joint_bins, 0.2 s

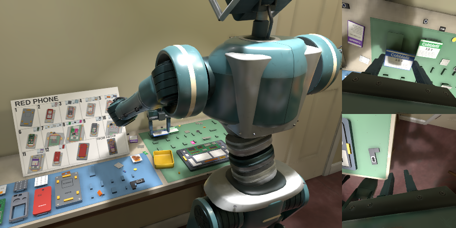R joints 85 79 -122 133 -118 64 37, 270 -307 81, 0 0 -100, 40 -92 0, 27. L joints 54 19 -67 73 55 -88 44, 511 107 42, 0 0 -100, -5 -100 0, 73. Torso joints 472. Base. Camera -518 461 656, 84 -34 -44, -37 -93 0

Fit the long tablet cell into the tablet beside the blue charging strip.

128 128 128 128 127 128 128 62 120 134 121 164 124 121 158 146 129 128 128 128
